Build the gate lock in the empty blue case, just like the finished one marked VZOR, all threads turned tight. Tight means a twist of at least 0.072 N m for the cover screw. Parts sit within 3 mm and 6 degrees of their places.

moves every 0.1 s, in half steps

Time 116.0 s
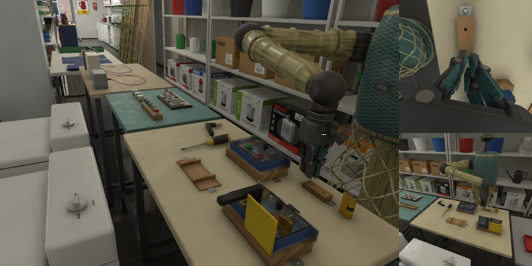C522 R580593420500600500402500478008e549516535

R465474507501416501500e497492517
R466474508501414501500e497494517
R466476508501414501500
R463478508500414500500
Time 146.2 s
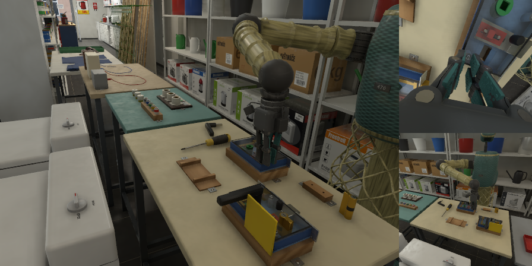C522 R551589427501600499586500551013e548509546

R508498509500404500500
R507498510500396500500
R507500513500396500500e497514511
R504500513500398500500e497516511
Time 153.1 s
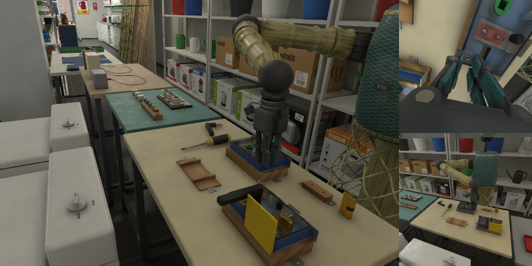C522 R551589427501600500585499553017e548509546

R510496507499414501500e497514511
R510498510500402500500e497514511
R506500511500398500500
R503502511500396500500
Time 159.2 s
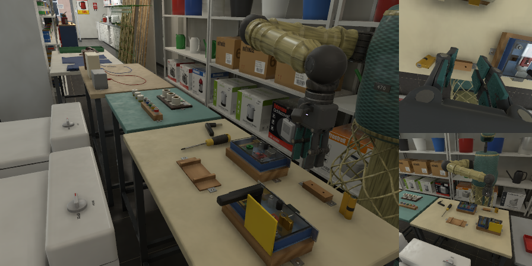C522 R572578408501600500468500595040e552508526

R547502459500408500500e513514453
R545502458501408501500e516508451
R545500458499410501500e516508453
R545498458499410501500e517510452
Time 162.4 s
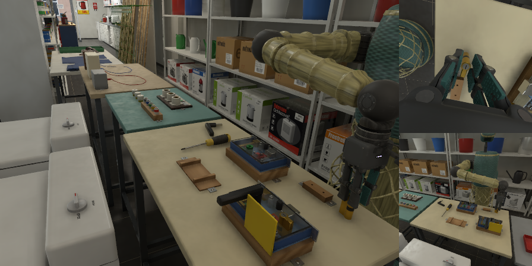C522 R594592387501600500406501466013e561520501

R500500500
hold
R500500500
hold
hold
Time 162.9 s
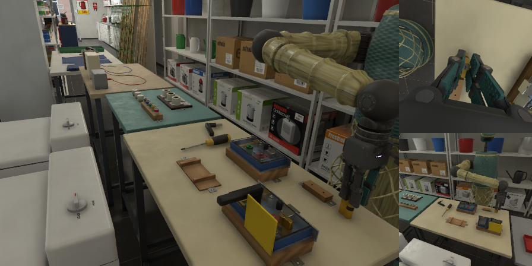C522 R594592387501600500406501466013e561520501

R499482501500504500500
R496460507500510500500
R486430520500532500500
R474412534500558500500e484452541
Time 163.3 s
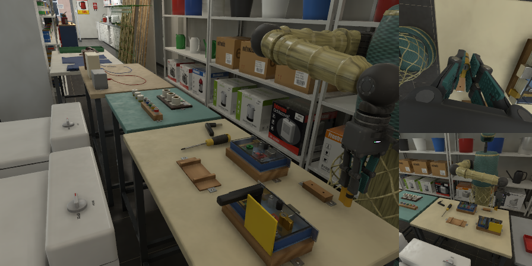C522 R592582390500600500402500482013e560516504

R465422547500578500500e479462555
R460450554500588497500e479466558
R459474555501592499500e479476561
R459486555501592499500e480480562
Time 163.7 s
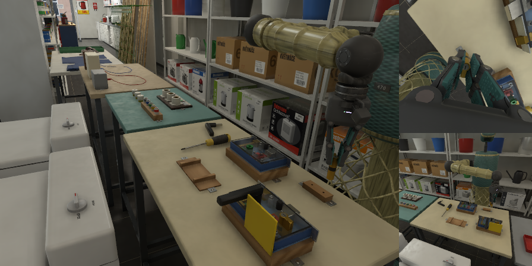C522 R584572401501600500411501546013e555508516

R459494555500592500500e481486561
R457496554500592500500
R459498555500592500500
R459498555501592499500
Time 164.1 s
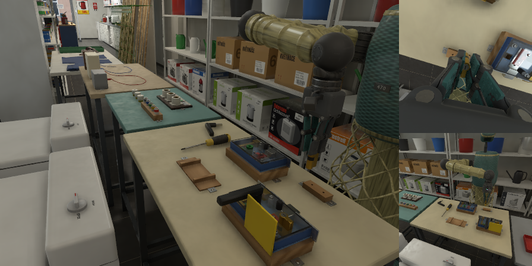C522 R575572413500600499460501592013e552505529

R460500554501592499500
R460498554500592500500e490490558
R459498555500592500500
R459498555501592499500
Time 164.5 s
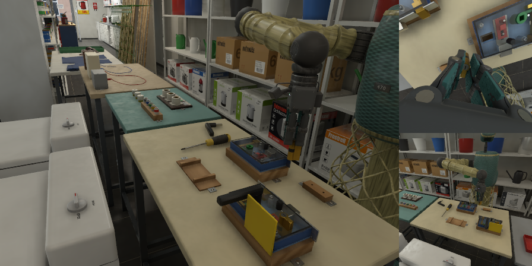C522 R566572425500600499527501596013e550502542

R459498555501592499500
R460500554500592500500e496492555
R463500548500584500500e497494551
R469504542500572500500
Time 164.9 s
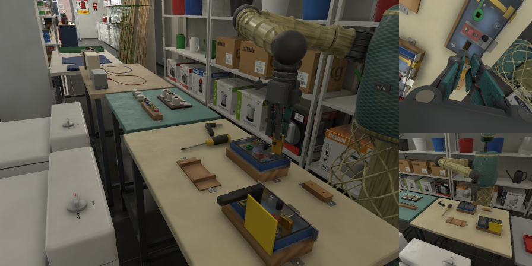C522 R558572434500600500576501565013e549500554

R479510530500550500500
R489516517501528499500
R497512506501512499500
R500504500
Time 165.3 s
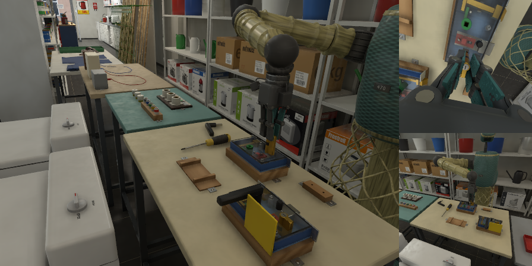C522 R555575439500600500590500544013e549500558

hold
hold
hold
R500502500499506501500
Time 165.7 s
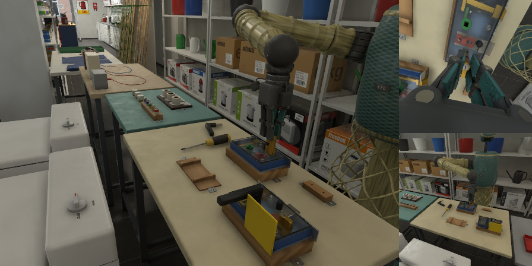C522 R555575439500600500590500544013e549500558

R500506500499510501500
R503506500500508500500
R503506500
R501506499
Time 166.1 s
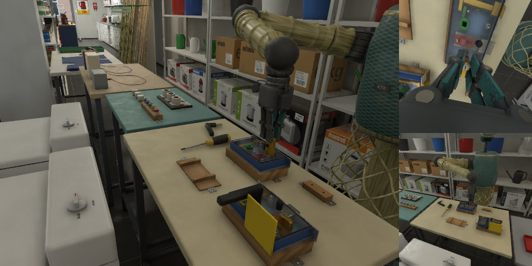C522 R555577439500600500592500539013e548500558

R500504500
R500502500
R500504500
R501506499
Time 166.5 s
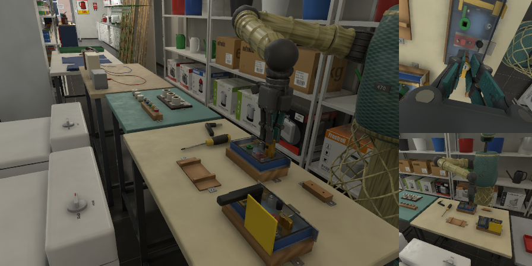C522 R555578439500600500592500539013e548500557

R501508499
R501508499
R500510500
R500510500
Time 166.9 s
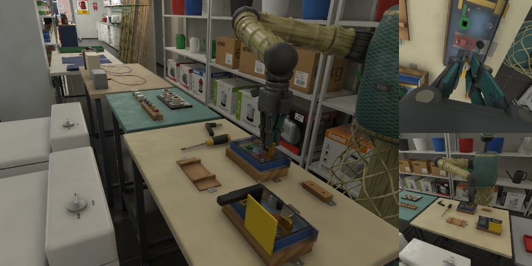C522 R555580439500600500592500539013e548501557

R500510500
R501508499
R501510499
R500510500
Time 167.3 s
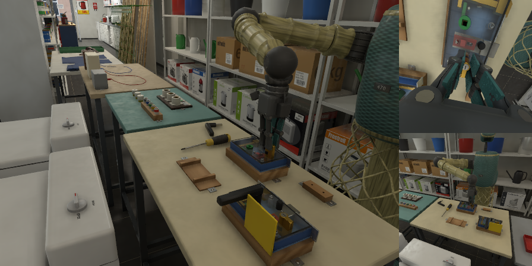C522 R555583439500600500592500539013e548503557

R500508500
R500506500
R500506500
R500506500e499508499
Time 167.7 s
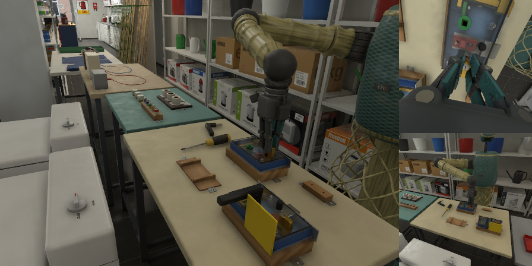C522 R555584439500600500592500539013e548503557

R500508500e499510499
R500510500e499510499
R500510500
R500508500
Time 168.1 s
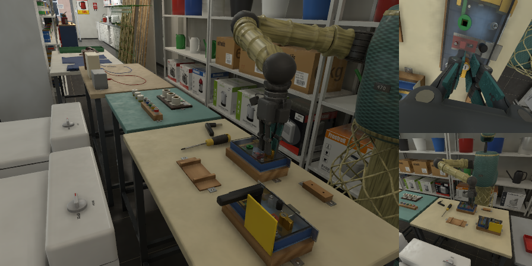C522 R555586439500600500592500539013e548505557

R500508500
R500506500
R500506500
hold
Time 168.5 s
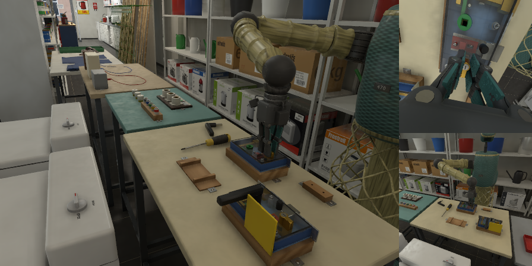C522 R555588439500600500592500539013e547506556

R500502500
hold
hold
R500502500501500501510
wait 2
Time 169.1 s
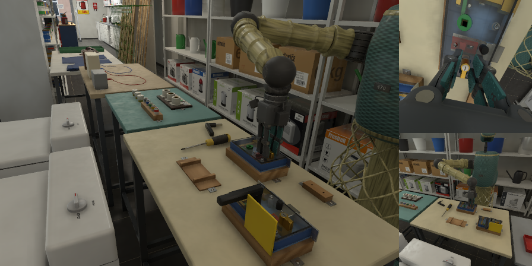C522 R555589439499600500592500539023e547506556

hold
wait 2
R500482500500498500500
R499466504500492500500
R489462520504468504500
